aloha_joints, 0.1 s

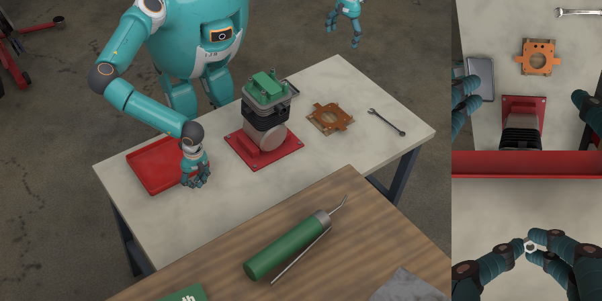R joints 85 76 -79 93 90 -70 -56, 513 -345 58, -1 0 -100, -5 100 0, 0, tips 0 -10 145, 12 9 146, -12 6 145. L joints 132 86 -93 107 -66 92 47, 455 278 339, 1 -1 -100, 100 -1 1, 95, tips 0 56 145, 12 -56 147, -12 -56 147. Torso joints 424. Base. Camera 1422 -826 1374, -55 36 -75, 56 83 -1
[2.309, 1.502, -1.617, 1.874, -1.146, 1.613, 0.828, 0.75, 0.000, 0.056, 0.145, 0.012, -0.056, 0.147, -0.012, -0.056, 0.147, 1.488, 1.319, -1.385, 1.615, 1.570, -1.226, -0.977, 0.00, 0.000, -0.010, 0.145, 0.012, 0.009, 0.146, -0.012, 0.006, 0.145, 0.424, 0.000, 0.000, 0.000]

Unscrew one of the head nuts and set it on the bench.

[2.313, 1.504, -1.615, 1.875, -1.145, 1.617, 0.830, 0.75, 0.000, 0.057, 0.145, 0.012, -0.055, 0.146, -0.012, -0.055, 0.146, 1.475, 1.294, -1.429, 1.586, 1.549, -1.168, -0.921, 0.00, 0.000, 0.001, 0.140, 0.012, -0.001, 0.142, -0.012, -0.001, 0.143, 0.423, 0.000, 0.000, 0.000]
